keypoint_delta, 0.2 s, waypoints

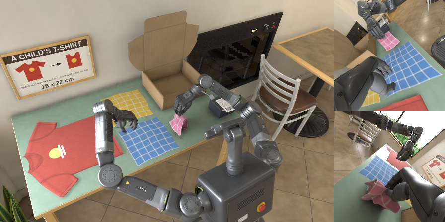R 121 1049 1020, -20 97 -12, -84 -24 -49, 0, tips 14 40 124, 18 54 125, 3 52 126, -12 47 122, -28 48 109. L -147 1035 887, 1 100 0, -82 1 -57, 29, tips 15 -25 124, 21 -69 125, 4 -69 125, -12 -69 122, -27 -71 109. Base. Camera 1157, 3 71 70, 100 -4 0

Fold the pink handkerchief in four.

R526519516484495489484492490t505527487i501484493m502492496r500500500l500500500 L500500500497500497504500503t500501500i500500500m500500500r500499500l499500500
